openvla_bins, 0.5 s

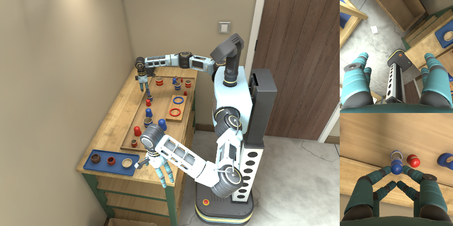R -183 -174 1708, 7 73 68, 11 67 -73, 18, tips 19 -16 131, 19 18 131, -19 8 128, -19 -8 128. L -45 242 963, 7 73 68, -59 -52 62, 112, tips 19 66 131, 19 -66 131, -19 -66 131, -19 66 131. Base. Camera 1139, -7 -73 -68

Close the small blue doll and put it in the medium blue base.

134 131 132 128 128 128 7 128 128 128 128 128 128 128 128 128 128 128 128 128 128 128 128 128 128 255 128 128 128 128 128 128 128 128 128 128 128 128 128 128 128
